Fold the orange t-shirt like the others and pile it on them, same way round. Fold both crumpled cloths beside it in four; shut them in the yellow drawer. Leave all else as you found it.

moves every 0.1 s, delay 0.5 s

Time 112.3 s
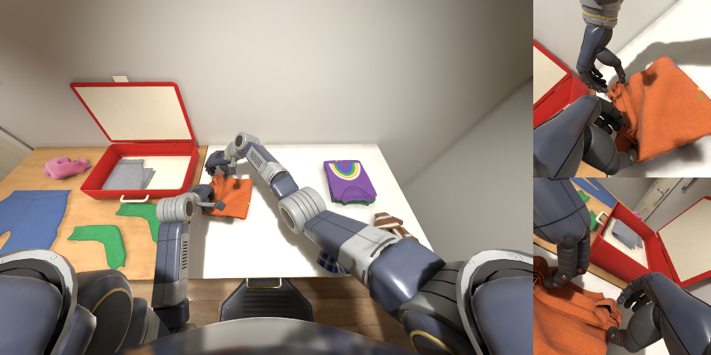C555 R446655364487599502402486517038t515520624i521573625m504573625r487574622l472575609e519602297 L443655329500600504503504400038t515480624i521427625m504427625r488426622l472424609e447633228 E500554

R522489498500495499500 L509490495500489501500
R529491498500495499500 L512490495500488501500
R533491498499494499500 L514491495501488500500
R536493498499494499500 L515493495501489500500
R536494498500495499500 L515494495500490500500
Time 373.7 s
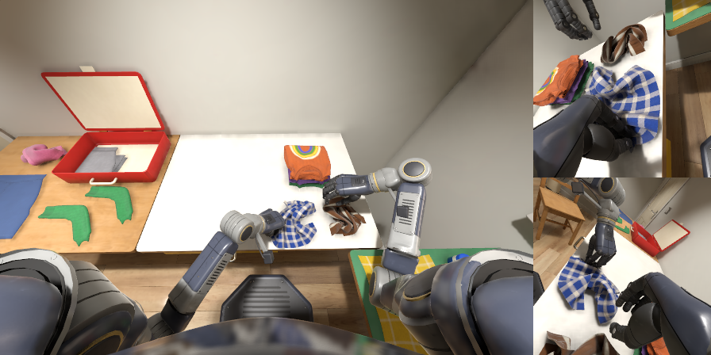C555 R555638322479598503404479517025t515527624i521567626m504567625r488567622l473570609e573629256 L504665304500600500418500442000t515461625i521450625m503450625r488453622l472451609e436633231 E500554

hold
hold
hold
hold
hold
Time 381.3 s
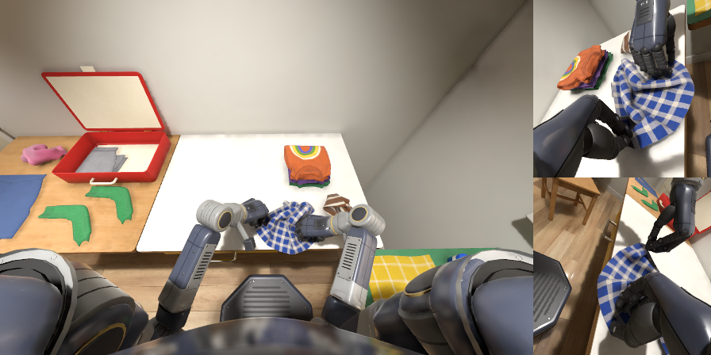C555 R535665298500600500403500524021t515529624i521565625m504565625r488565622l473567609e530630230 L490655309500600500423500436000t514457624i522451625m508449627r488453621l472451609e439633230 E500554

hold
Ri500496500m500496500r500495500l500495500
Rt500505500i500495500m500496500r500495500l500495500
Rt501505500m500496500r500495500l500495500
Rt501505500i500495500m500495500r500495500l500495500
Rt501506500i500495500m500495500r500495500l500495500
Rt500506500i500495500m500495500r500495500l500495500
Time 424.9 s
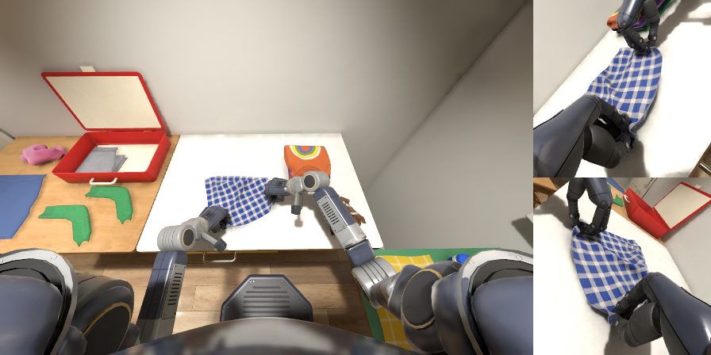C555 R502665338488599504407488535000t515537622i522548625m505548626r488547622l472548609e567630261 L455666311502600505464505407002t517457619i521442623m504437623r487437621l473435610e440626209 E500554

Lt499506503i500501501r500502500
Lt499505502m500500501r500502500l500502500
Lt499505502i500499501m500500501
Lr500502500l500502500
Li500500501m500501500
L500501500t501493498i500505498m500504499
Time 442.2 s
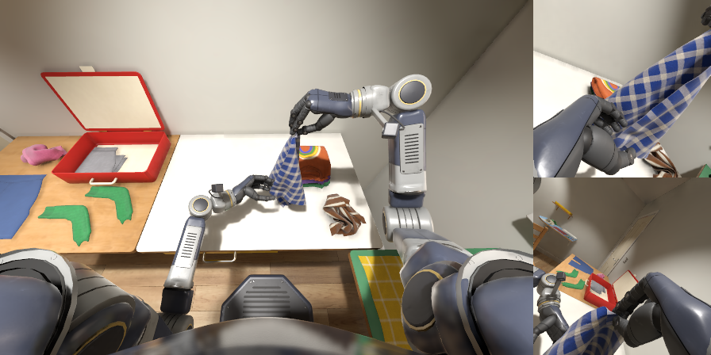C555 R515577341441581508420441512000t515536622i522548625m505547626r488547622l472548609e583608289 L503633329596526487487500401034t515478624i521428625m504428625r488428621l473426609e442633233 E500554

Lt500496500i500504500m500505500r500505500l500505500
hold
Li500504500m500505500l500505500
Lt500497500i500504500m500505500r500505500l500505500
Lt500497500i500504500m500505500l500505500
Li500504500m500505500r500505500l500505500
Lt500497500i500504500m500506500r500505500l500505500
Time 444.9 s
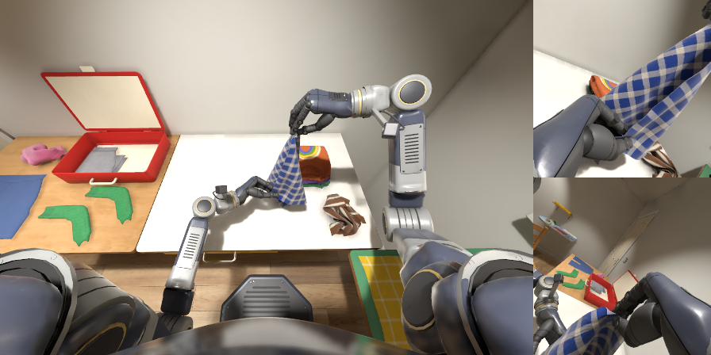C555 R515577341441581508420441512000t515536622i522548625m505547626r488547622l472548609e583608289 L505634329596526487487500401000t515462625i521450626m504451627r488453622l472451609e441633233 E500554

hold
hold
hold
hold
hold
hold
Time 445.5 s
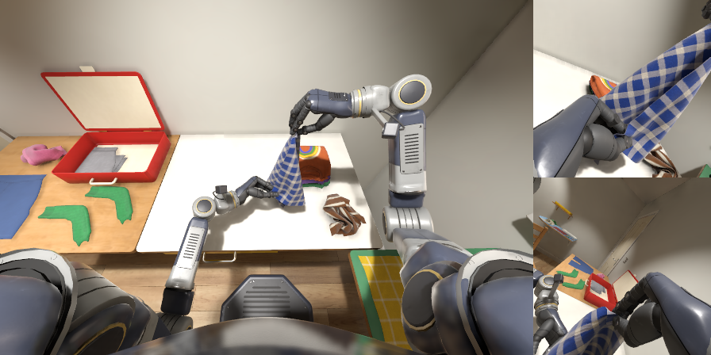C555 R515577341441581508420441512000t515536622i522548625m505547626r488547622l472548609e583608289 L505634329596526487487500401000t516460625i522450626m504453626r488453622l472451609e441633233 E500554

R499501498500502500500 L489497501502500505500
R499502498500504500500 L479494502504500509500
R500502498500506499500 L475492502505499511500
R500502497500506499500 L476492502505499511500
R499503497500506499500 L477492502505500511500
R499503498500506500500 L477492502505500511500
R499503499500505500500e502504493 L478491502505499510500
R500504498500505499500 L479490502505499510500
R499505498500506499500 L480490501506500511500t504462479
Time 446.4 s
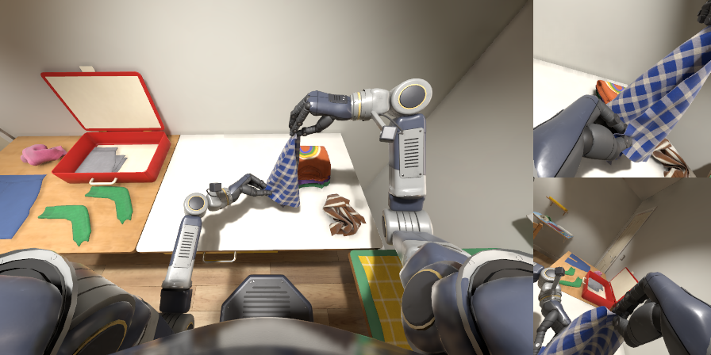C555 R515578341442581511421441516000t515536622i522548625m505547626r488547622l472548609e583609288 L497633330592537489487504401000t516460625i522450626m504453626r488453622l472451609e443634233 E500554

R499505498500507499500 L480490502506500511500
R499505498500507499500 L480490502506499510500
R499506499500507499500 L481489502506499510500
R499507498499507498500 L482488502506499510500
R500506498499507499500 L483487502506499511500
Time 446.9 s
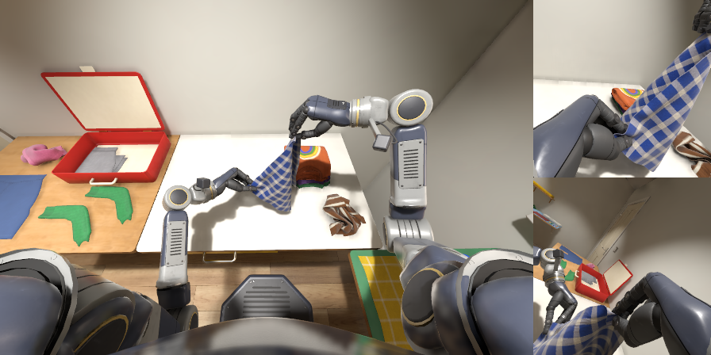C555 R515580341445582517422442525000t515536622i522548625m505547626r488547622l472548609e584612284 L485629331583555495487510401000t516460625i522450626m504453626r488453622l472451609e445634237 E500554

R500506499500507499500 L483487502507500511500
R499507499500507499500 L484486502507500510500
R499508498500507499500 L485484502507499510500e507499515
R499508498500507499500 L486482502508498511500e507499516
R499508498499507499500 L487481502508498511500
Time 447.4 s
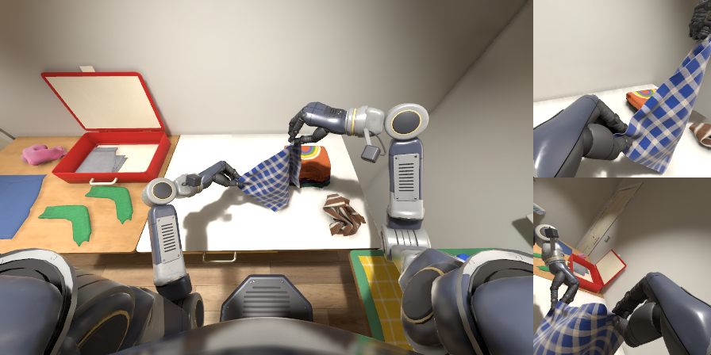C555 R515584341449583523425444535000t516536622i522548625m505547626r488547622l472548609e583616280 L474624333570571503486519403000t516460625i522450626m504453626r488453622l472451609e447634243 E500554

R499508498499508499500 L487480503508498511500
R499507499500508499500 L490479503509499511500
R500506499500507499500 L492480502509499511500
R500506498500506500500 L494481502507498509500
R500505498500505500500 L496481501507497508500
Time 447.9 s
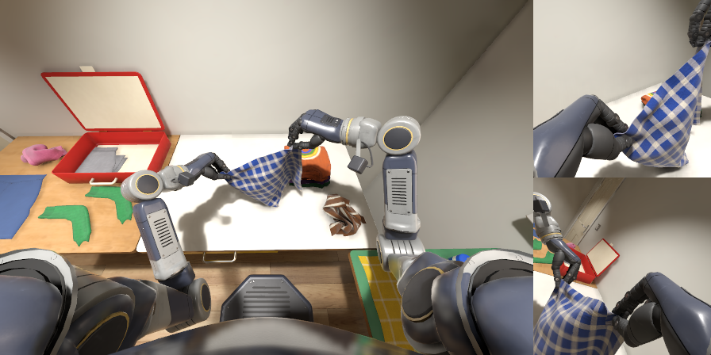C555 R515588341454584530429445545000t516536622i522548625m505548626r488547622l472548609e580620275 L465616335554583515483528406000t516459625i522449626m504453625r488453622l472451609e450634250 E500554

R499504498500505500500 L497481501507497508500
R499503499500505500500 L498481501507497508500
R499503499500504500500 L499481500507497507500
R500503498500504500500 L500483500506498507500
L500489500
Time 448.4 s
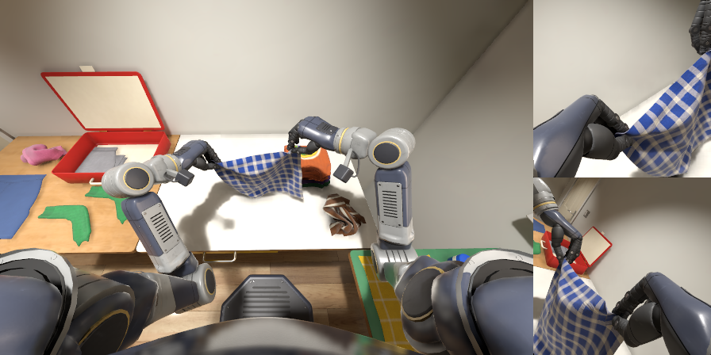C555 R515592341459585535436447555000t516536622i521548625m505548626r488547622l472548609e577624270 L459606338537588529479539410000t516459625i522449626m504453625r488453622l472451609e451632259 E500554

L500496499501500501500
hold
hold
hold
hold
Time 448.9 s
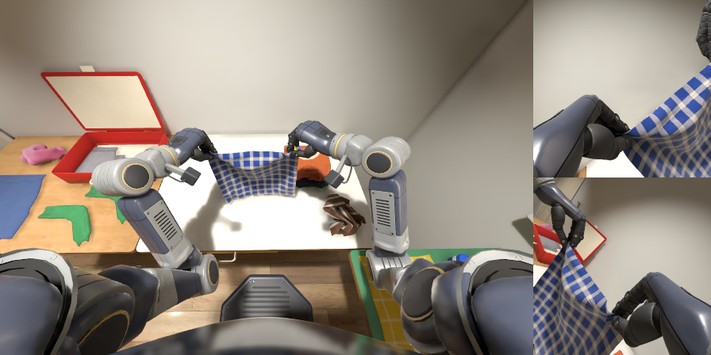C555 R515594341462585538441447561000t516536622i521548625m505548626r488547622l472548609e574626267 L457596339522588542478547414000t517459625i522449626m504454625r488453622l472451609e453631265 E500554

hold
hold
hold
hold
hold
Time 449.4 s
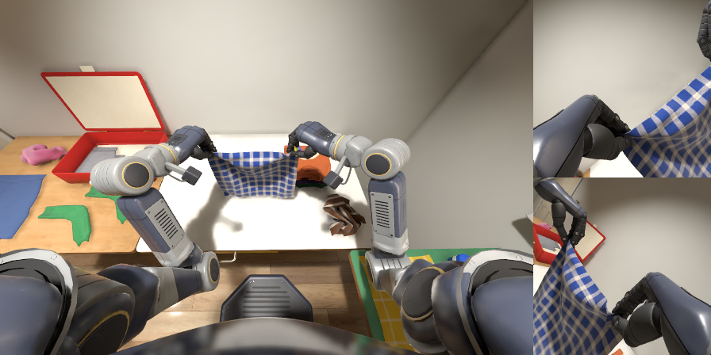C555 R515594341463585538441447561000t516536622i521548625m505548626r488547622l472548609e574626267 L457595339521588543477547415000t517459625i522449626m504454625r488453622l472451609e453630265 E500554

hold
hold
hold
hold
hold
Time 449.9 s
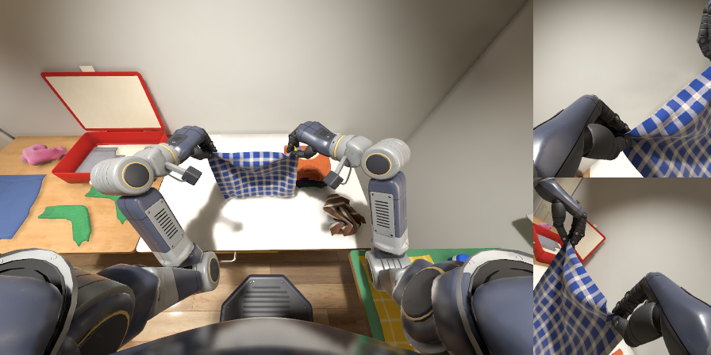C555 R515594341463585538441447561000t516536622i521548625m505548626r488547622l472548609e574626267 L457595339521588543477547415000t517459625i522449626m504454625r488453622l472451609e453630265 E500554

hold
hold
hold
hold
hold
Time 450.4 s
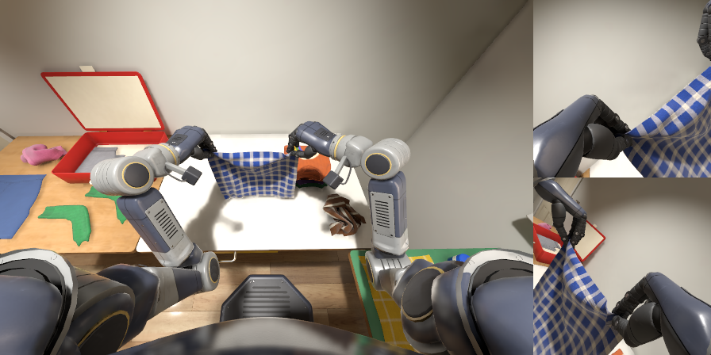C555 R515594341463585538441447561000t516536622i521548625m505548626r488547622l472548609e574626267 L457595339521588543477547415000t517459625i522449626m504454625r488453622l472451609e453630265 E500554

hold
hold
hold
hold
hold
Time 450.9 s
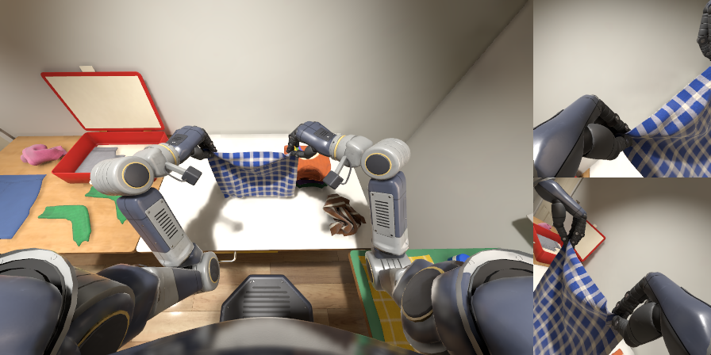C555 R515594341463585538441447561000t516536622i521548625m505548626r488547622l472548609e574626267 L457595339521588543477547415000t517459625i522449626m504454625r488453622l472451609e453630265 E500554

hold
hold
hold
hold
hold
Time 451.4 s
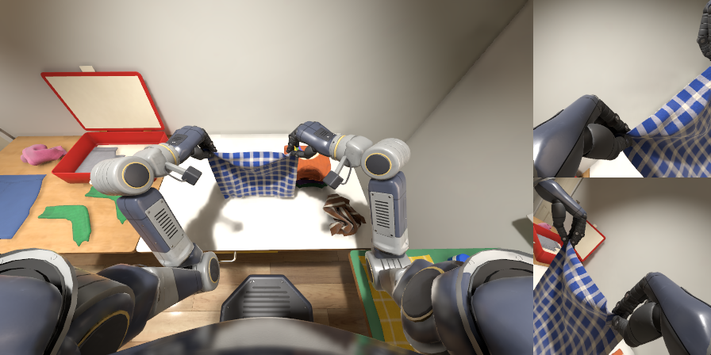C555 R515594341463585538441447561000t516536622i521548625m505548626r488547622l472548609e574626267 L457595339521588543477547415000t517459625i522449626m504454625r488453622l472451609e453630265 E500554

hold
hold
hold
B499501503
B496504513
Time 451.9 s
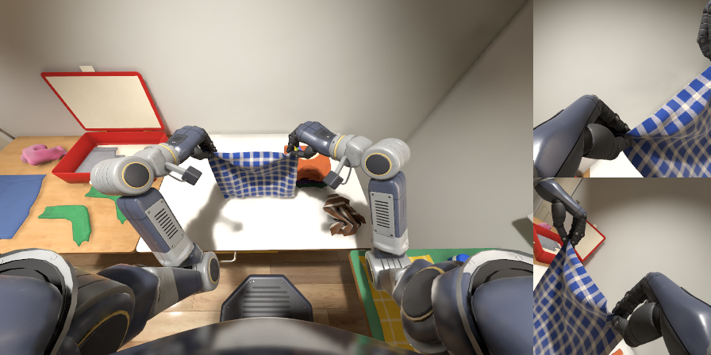C555 R515594341463585538441447561000t516536622i521548625m505548626r488547622l472548609e574626267 L457595339521588543477547415000t517459625i522449626m504454625r488453622l472451609e453630265 E500554

R499499499 B491507528
Li496524488 B487510542
B483513554
B480516563
B478518569
B477518571
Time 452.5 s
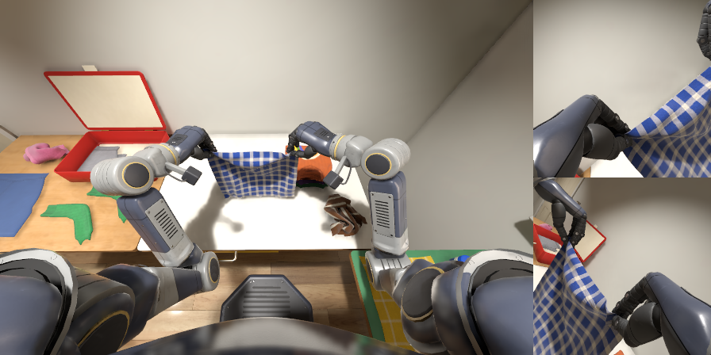C555 R515594341462585538441447561000t516536622i521548625m505548626r488547622l472548609e573626266 L457595339521588543477547415000t517459625i522449626m504454625r488453622l472451609e452630265 E500554

B477517571
B478516568
L501499499m501510494 B480515562
B483513553
B487511542
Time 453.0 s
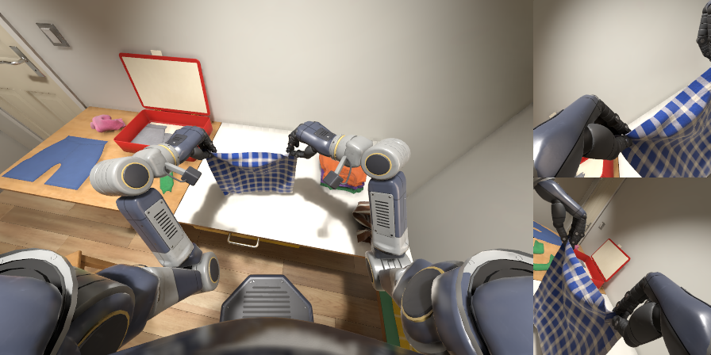C555 R515594341463585538441447561000t516536622i521548625m505547626r488547622l472548609e574626267 L457595339521588543477547415000t516459625i522449626m504454625r488453622l472451609e453630265 E500554

B491507528
L502500500500499501500 B496503513
hold
L503499499
hold
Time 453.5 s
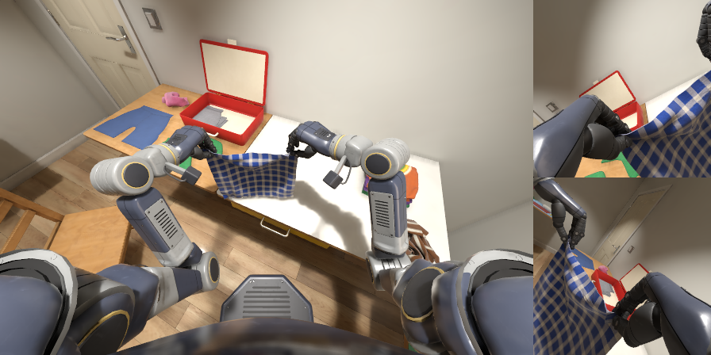C555 R515594341463585538441447561000t515536622i522548625m505548626r488547622l472548609e575626267 L457595340521588543477547415000t516459625i522449626m505454625r488453622l472451609e454630266 E500554

hold
hold
hold
hold
hold
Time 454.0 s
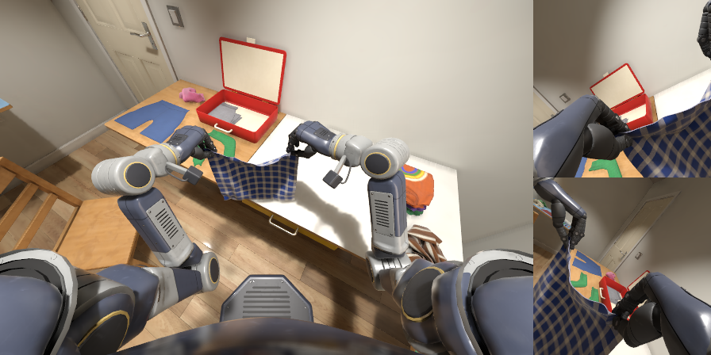C555 R515594341463585538441447561000t515536622i522548625m505548626r488547622l472548609e574626267 L457595340520588543478547415000t517459625i522449626m506454625r488453622l472451609e453630265 E500554

hold
R512499494500499500500 L514499488500499501500
R524499490500498500500 L527500477500498501500
R527500488500498500500 L531499473501497502500
R525500490500498500500 L529499476501497502500
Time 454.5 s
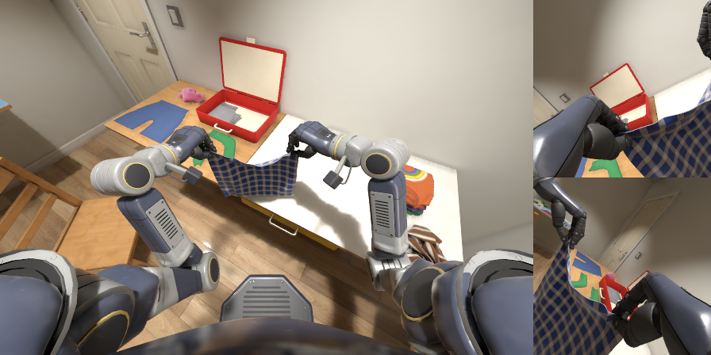C555 R515594341463585538441447561000t515536622i522548625m505548626r488547622l472548609e574626267 L457595339520588543478547415000t517459625i522449626m506454625r488453622l472451609e453631265 E500554

R522501493500497500500 L526500480500497501500
R520502495 L523502483500498501500
R517502496500498499500 L520502485500498502500
R515501496500497499500 L518501486500497502500
R513501497 L515501489500497502500
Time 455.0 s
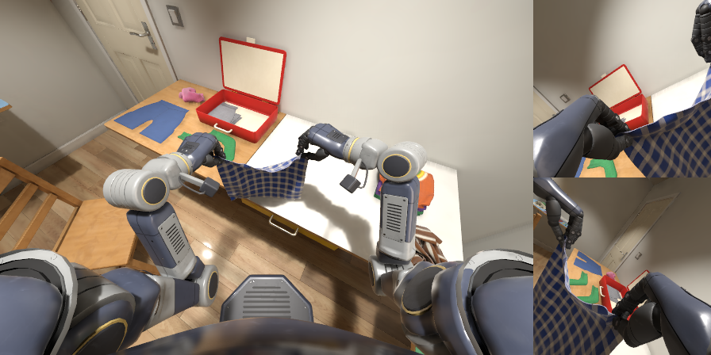C555 R523594338462585537440447560000t515536622i522548625m505548626r488547622l472548609e575627263 L466595332517588544479547414000t517459625i522449626m506454625r488453622l472451609e453632258 E500554

R511502499500498500500 L511501492500498501500
R508502501500498500500 L508501495501498501500
R506502503500498500500 L505502497501498502500
R503504504499498499500 L502504501
R500506506 L499506504500499500500
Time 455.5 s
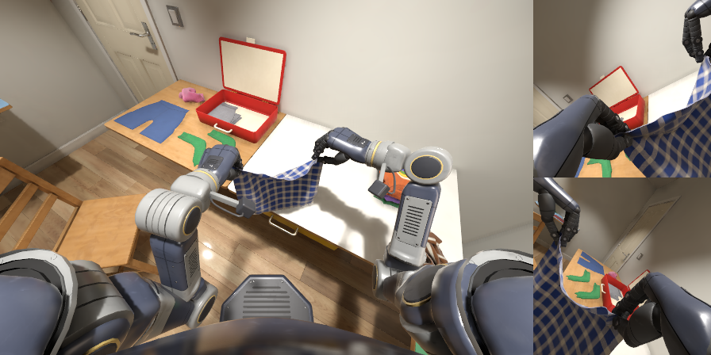C555 R534595335460585535437447557000t515536622i522548625m505548626r488547622l472548609e576628260 L478595323512588545482547413000t517459625i522449626m506454625r488453622l472451609e452633252 E500554

R497509507499500498500 L497509506
R496510508 L496511508
R495510508 L496511509
R495510509499500499500 L496510510500500500500
R496509509499500498500 L496509510499500500500
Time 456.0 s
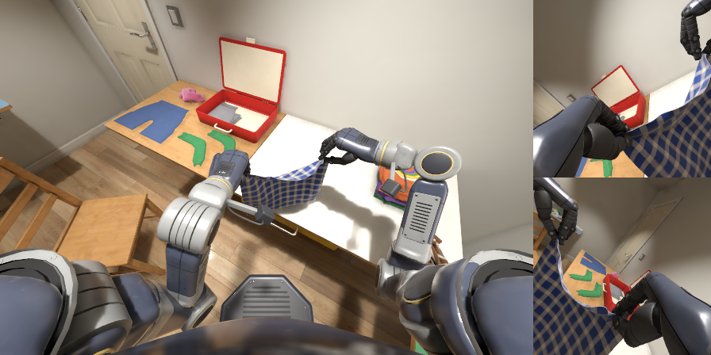C555 R538597337459585534435447555000t515536622i522548625m505548626r488547622l472548609e577627260 L483597321508588546484547413000t517459625i522449626m506454625r488453622l472451609e451634250 E500554

R497508510499500497500 L496509510499500500500
R496508510498500498500 L497509510499500500500
R496508510498500498500 L497508510499500500500
R496508511499501498500 L496507511498500500500
R496507511499500498500 L496507511
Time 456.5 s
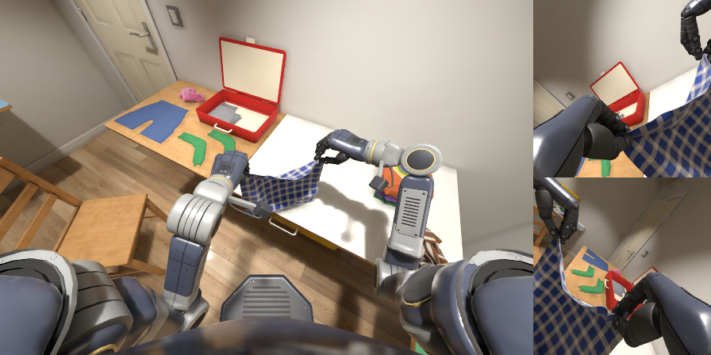C555 R537602341461586532434450556000t515536622i522548625m505548626r488547622l472548609e576627261 L481602326508588546485547413000t517459625i522449626m506454625r488453622l472451609e447634246 E500554

R496507512498500497500e507494509 L496507511499500501500
R496506511 L497507511499500501500
R497504506499500499500 L498504507
hold
hold
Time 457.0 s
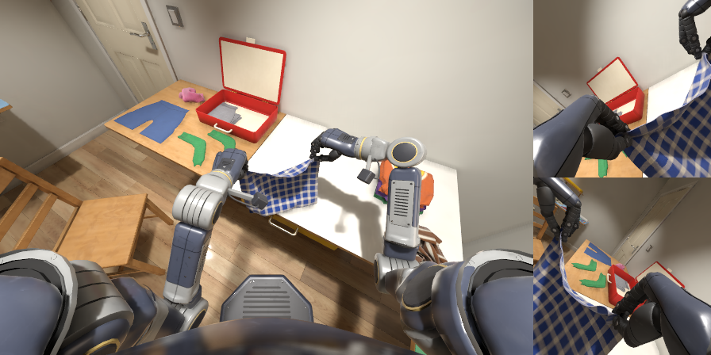C555 R535607348465589529432454557000t515537622i522548625m505548626r488547622l472548609e577626264 L479607333508590543484544412000t517459625i522449626m506454625r488453622l472451609e447634246 E500554

L499499498
hold
hold
hold
hold
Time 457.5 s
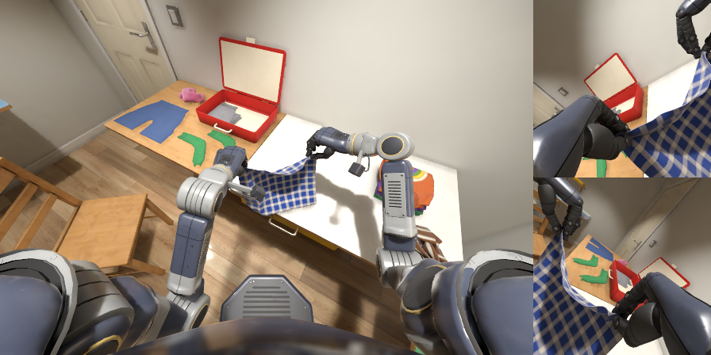C555 R534611352467591527430458558000t515537622i522548625m505548626r488547622l472548609e579624267 L478610337507591542484542411000t517459625i522449626m506454625r488453622l472451609e448634247 E500554

hold
hold
hold
hold
hold
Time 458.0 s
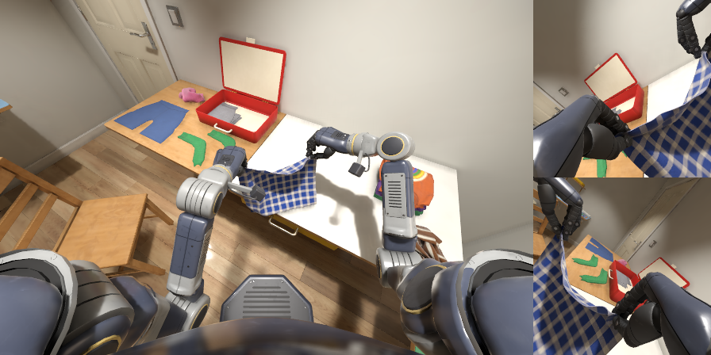C555 R534610352467591527431458558000t515537622i522548625m505548626r488547622l472548609e579624267 L478610337507590542484543411000t517459625i522449626m506454625r488453622l472451609e448634247 E500554

R497503507499500498500 L497504507499500500500
R495508515498500497500 L495508514498500500500
R494510518498500497500 L495510518498500500500
R494510517498500497500 L495510517
R494509515498500497500 L495510515499500500500
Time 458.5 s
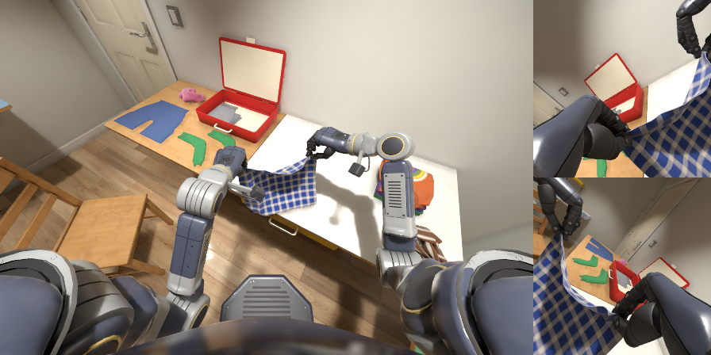C555 R534610352467591527431458558000t515537622i522548625m505548626r488547622l472548609e579624267 L478610337507590542484543411000t517459625i522449626m506454625r488453622l472451609e448634247 E500554

R495509514498500497500 L495509514498500500500
R496509514497500497500 L495509515498500501500
R495509515497500497500 L496510514
R495510514498501497500 L496510513499500500500
R496510513498501497500 L496510513
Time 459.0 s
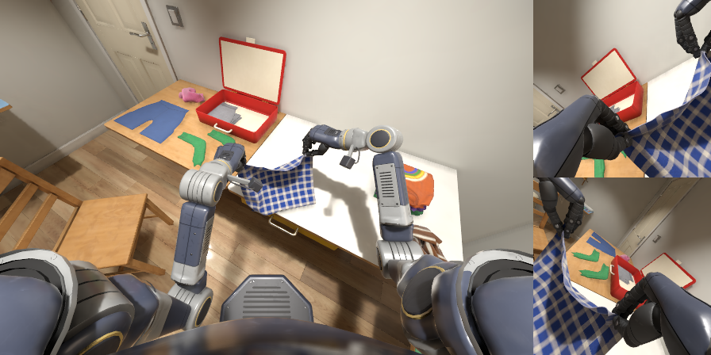C555 R532615359471593524429463560000t515537622i522548625m505548626r488547622l472548609e580621272 L476615344507592540484540410000t517459625i522449626m506454625r488453622l472451609e450634249 E500554

R496509512498500497500 L496510512499499500500
R495509512498500497500 L496510512
R495510512498500497500 L496509512
R496510511498500497500 L496509511499500500500
R496509511499500497500 L496510510
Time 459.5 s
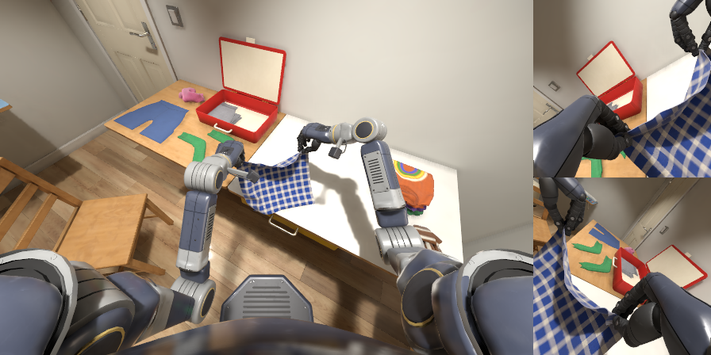C555 R529620368477595519427470561000t515537622i522548625m505548626r488547622l472548609e580617280 L474620352506593537483537409000t517459625i522449626m506454625r488453622l472451609e451633253 E500554

R496509510499500497500 L496510510
R497510509498500497500 L497510510500500500500
R497509509498500497500 L497509509
R498505506 L498505505
hold
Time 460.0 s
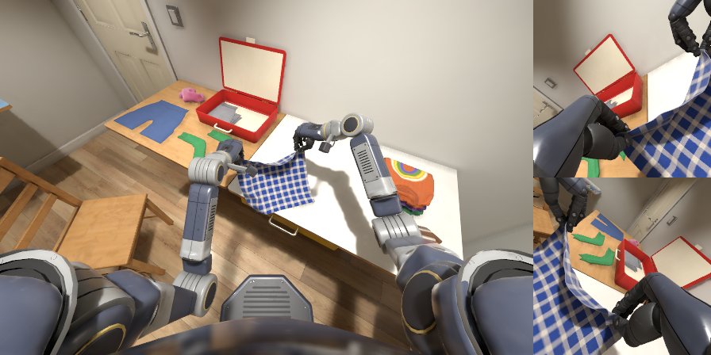C555 R528626375482597514426477563000t515537622i522548625m505548626r488547622l472548609e579614286 L472626360506594535484535408000t517459625i522449626m506454625r488453622l472451609e452633256 E500554

L500499498500500500500
hold
hold
hold
hold
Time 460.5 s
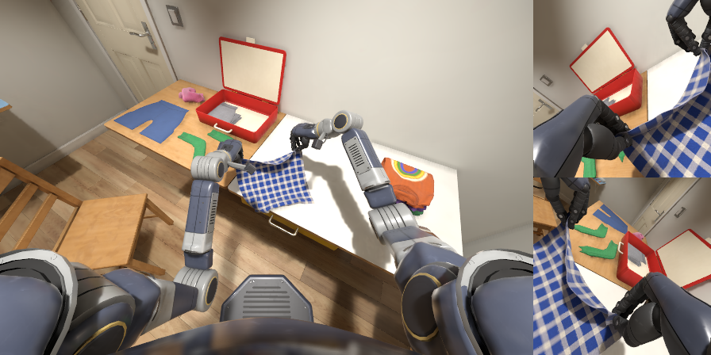C555 R526632380487599511424483563000t515537622i522549625m505548626r488547622l472548609e577610290 L471631365506594534484535408000t517459625i522449626m506454625r488453622l472451609e453632257 E500554

hold
hold
hold
hold
hold
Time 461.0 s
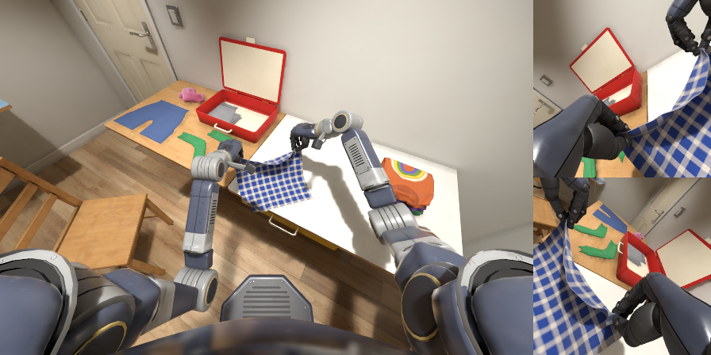C555 R526631380487598511424483563000t515537622i522549625m505548626r488547622l472548609e577611290 L471631365506594534484535408000t517459625i522449626m506454625r488453622l472451609e453632257 E500554

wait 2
Le495500503
R500501496 L500502496501500500500
R501505491500499500500 L501506489503500500500
R503509487500498500500 L502508484505500499500
R503510485500497500500e504506490 L502509483506500499500
R503510486 L503510483506500499500
R503510487500498500500 L503510484506500499500
R503510487500497500500 L502510484506500499500
R503510487500497500500 L502510485506500499500
